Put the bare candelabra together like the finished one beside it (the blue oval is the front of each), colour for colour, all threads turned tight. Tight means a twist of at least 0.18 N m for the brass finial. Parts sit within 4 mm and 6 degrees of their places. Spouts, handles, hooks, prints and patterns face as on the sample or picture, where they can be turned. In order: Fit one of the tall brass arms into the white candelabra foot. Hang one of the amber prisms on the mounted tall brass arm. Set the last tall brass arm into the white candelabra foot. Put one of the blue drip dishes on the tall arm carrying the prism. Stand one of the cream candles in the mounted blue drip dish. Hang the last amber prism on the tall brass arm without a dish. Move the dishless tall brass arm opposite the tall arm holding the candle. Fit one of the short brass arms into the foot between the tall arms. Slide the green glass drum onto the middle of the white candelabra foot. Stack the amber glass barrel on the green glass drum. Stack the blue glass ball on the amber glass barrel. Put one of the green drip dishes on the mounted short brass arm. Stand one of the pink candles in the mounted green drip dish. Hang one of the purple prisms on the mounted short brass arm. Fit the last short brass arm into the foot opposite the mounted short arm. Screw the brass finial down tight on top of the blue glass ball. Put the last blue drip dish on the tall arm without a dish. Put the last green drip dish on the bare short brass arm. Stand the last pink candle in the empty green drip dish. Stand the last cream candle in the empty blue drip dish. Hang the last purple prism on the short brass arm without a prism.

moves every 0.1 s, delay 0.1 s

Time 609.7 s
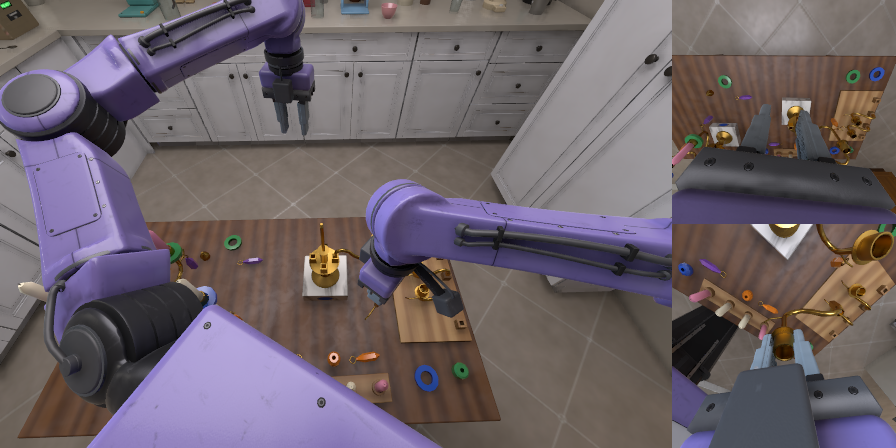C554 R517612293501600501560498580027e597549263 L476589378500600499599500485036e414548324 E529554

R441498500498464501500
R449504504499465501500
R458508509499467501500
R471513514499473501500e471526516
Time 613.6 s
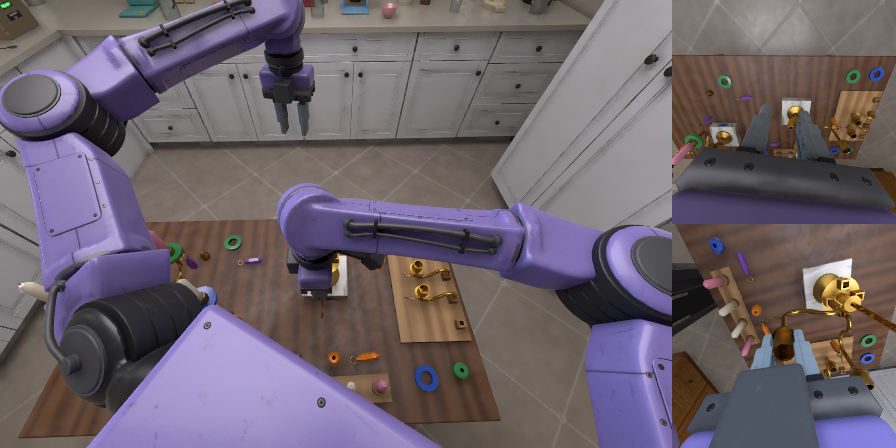C554 R492620298500600500499500600027e573562277 L476589378500600499599500485036e414548324 E529554

R501507500
R500499500500500500500
hold
hold
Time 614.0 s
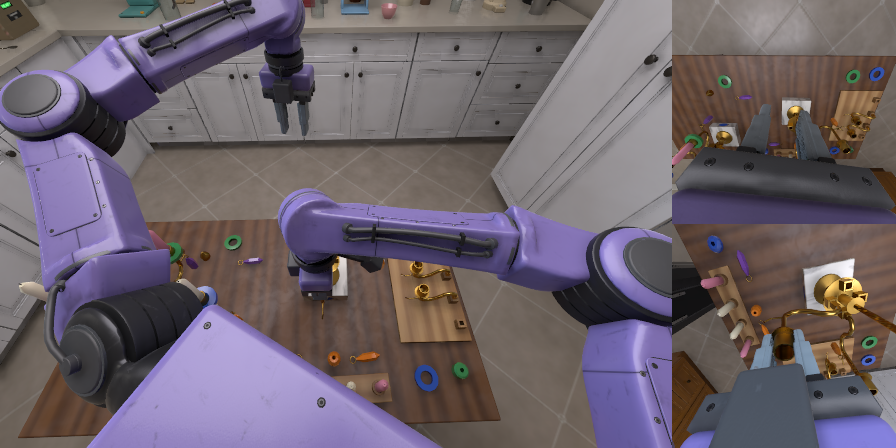C554 R492622298501600500498500600027e573563277 L476589378500600499599500485036e414548324 E529554

hold
hold
R501499500
hold
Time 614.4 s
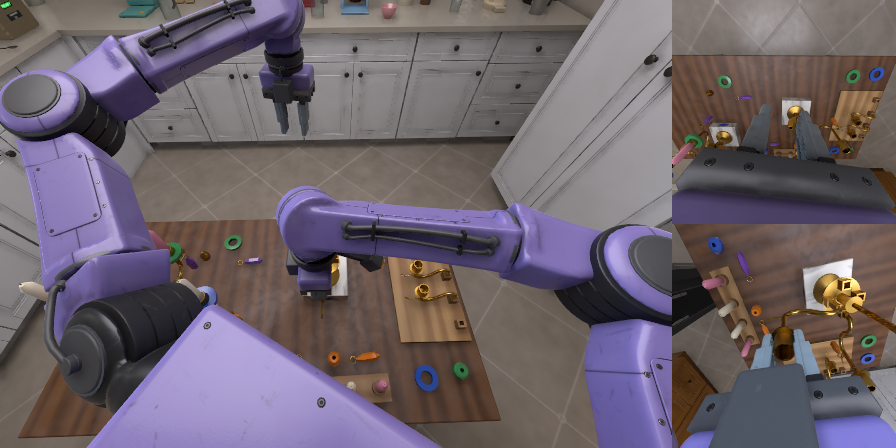C554 R492621298501600500499500600027e573562277 L476589378500600499599500485036e414548324 E529554

R501495500
R500492500
R500492500
hold
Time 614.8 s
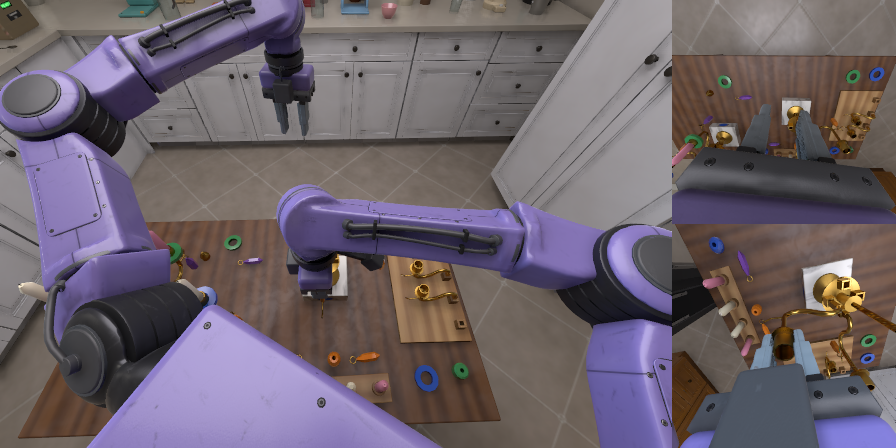C554 R492620298501600500499500600027e573561277 L476589378500600499599500485036e414548324 E529554

hold
hold
hold
R501502500
R501504500500499501500
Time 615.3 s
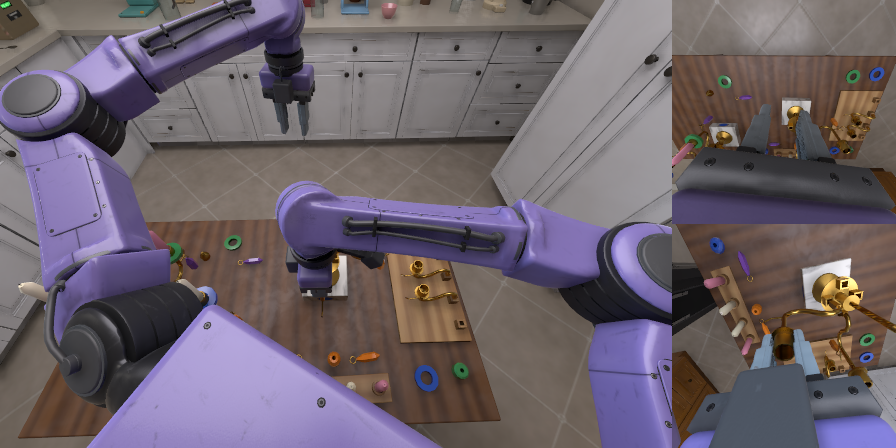C554 R492619298501600500499500600027e573560277 L476589378500600499599500485036e414548324 E529554

R502506499
R502506500
R501507500
R500507500
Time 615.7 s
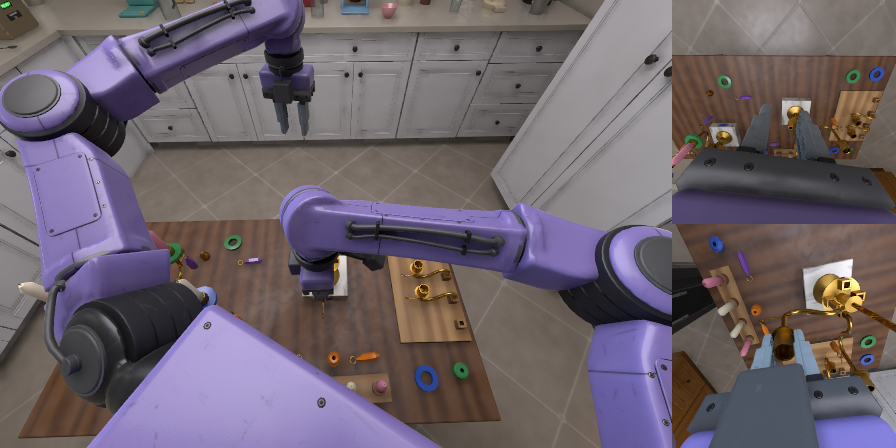C554 R493621298500600500498500600027e574562277 L476589378500600499599500485036e414548324 E529554

R500508500
R500506500e500507501
R501506500500500500500
R501506500
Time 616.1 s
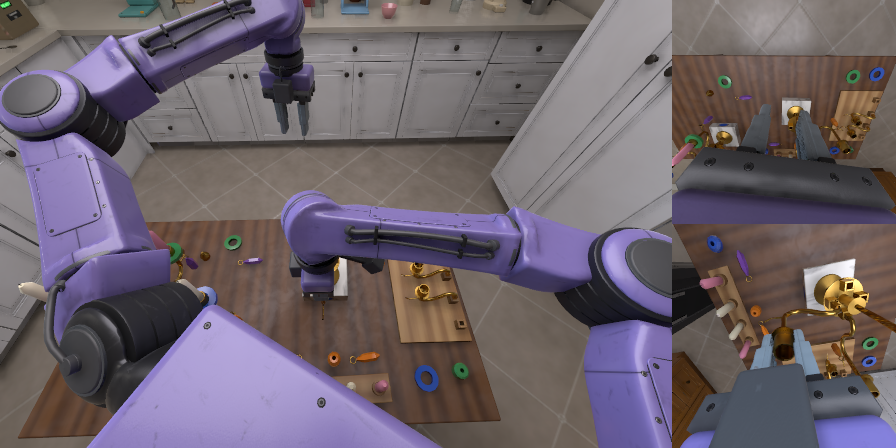C554 R493624298500600500498500600027e574563277 L476589378500600499599500485036e414548324 E529554

R500507500
R500507500
hold
hold
